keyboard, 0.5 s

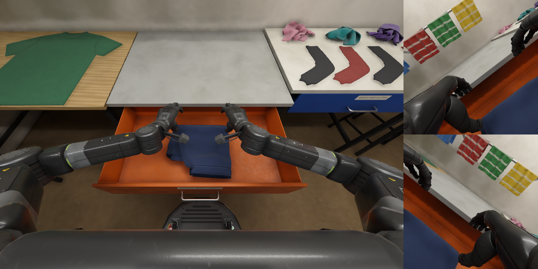R 103 521 386, -14 90 41, -14 -43 89, 70, tips 15 5 125, 21 89 126, 4 89 125, -13 90 121, -27 90 109. L -102 521 389, 15 90 41, -14 43 -89, 70, tips 15 -5 124, 21 -89 125, 4 -89 125, -13 -90 122, -27 -88 109. Base. Head 0 54. Camera 694, 0 86 52, 100 0 0

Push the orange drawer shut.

R> d52 r53 s12 i4 q4 j1 L> a51 r52 s14 i4 e5 l1
